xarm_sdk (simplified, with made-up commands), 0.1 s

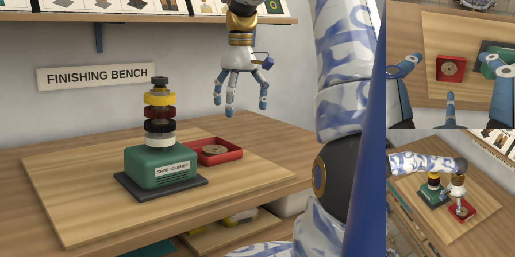R 547 -176 179, 0 0 -100, 34 94 0, 120, tips 0 -68 146, 59 34 147, -59 34 147. Base. Camera -166 352 393, 83 -47 -30, -49 -87 2
arm.set_servo_cartesian([547.2, -176.4, 178.5, -180.0, -0.1, 160.1])
arm.set_gripper_position(716)
arm.move_thumb(0.0, -67.8, 146.5)
arm.move_index(58.8, 34.0, 146.6)
arm.move_middle(-58.9, 33.9, 146.9)
base.move(0.0, 0.0, 0.0)

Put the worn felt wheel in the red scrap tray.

finish()
